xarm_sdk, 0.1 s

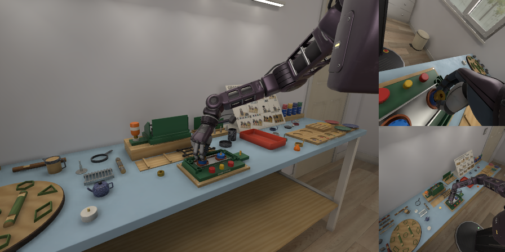R 431 -215 54, 0 0 -100, 7 100 0, 15, tips 5 26 103, 19 53 104, 4 55 105, -8 34 51, -18 33 45. Base. Camera 144 316 355, 52 -80 -29, -84 -55 -1
arm.set_servo_cartesian([431.1, -215.3, 54.3, -179.8, 0.0, 176.0])
arm.set_gripper_position(159)
arm.move_thumb(5.5, 26.1, 103.2)
arm.move_index(19.2, 52.6, 104.4)
arm.move_middle(3.6, 55.1, 104.6)
arm.move_ring(-7.8, 33.6, 50.8)
arm.move_little(-17.8, 33.3, 45.5)
base.move(0.0, 0.0, 0.0)

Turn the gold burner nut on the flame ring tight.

arm.set_servo_cartesian([431.6, -214.2, 55.3, -179.8, 0.0, 159.4])
arm.set_gripper_position(6)
arm.move_thumb(18.8, 55.1, 90.3)
arm.move_index(17.4, 40.1, 99.8)
arm.move_middle(4.0, 39.3, 97.6)
arm.move_ring(-8.4, 33.7, 49.0)
arm.move_little(-17.7, 33.3, 44.3)
base.move(0.0, 0.1, 0.0)
